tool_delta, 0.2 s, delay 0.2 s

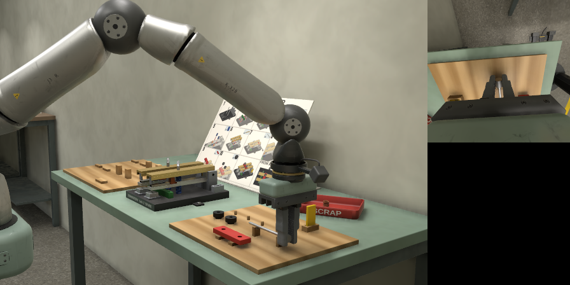R 143 340 947, 0 100 0, -82 0 -57, 14. Base. Camera 373, 0 16 99, 100 0 0

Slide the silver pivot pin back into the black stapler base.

R469488464500500500486
